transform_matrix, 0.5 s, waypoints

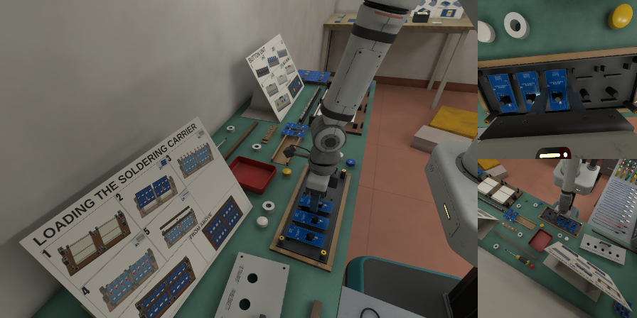R 446 88 827, 0 0 -100, -11 -99 0, 38. Base. Camera 451 613 1370, 30 -73 -61, -94 -33 -6
matrix: 0.994 -0.113 0.001 0.446 -0.113 -0.994 0.002 0.088 0.001 -0.002 -1.000 0.827; gripper: 0.038
base: 0.000 0.000 0.000

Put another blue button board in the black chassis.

matrix: 0.992 -0.126 0.002 0.446 -0.126 -0.992 -0.001 0.088 0.002 0.001 -1.000 0.824; gripper: 0.053
